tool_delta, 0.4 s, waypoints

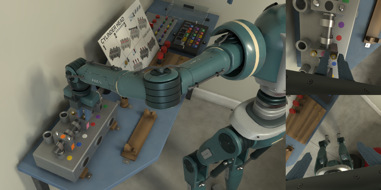R 442 526 1090, 0 100 0, 88 0 47, 110. L -151 774 637, 0 100 0, 89 0 -45, 21. Base. Camera 942, 5 72 69, 100 -7 0

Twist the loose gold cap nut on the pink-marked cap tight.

R500500500 L500500499500500411500 B500500500
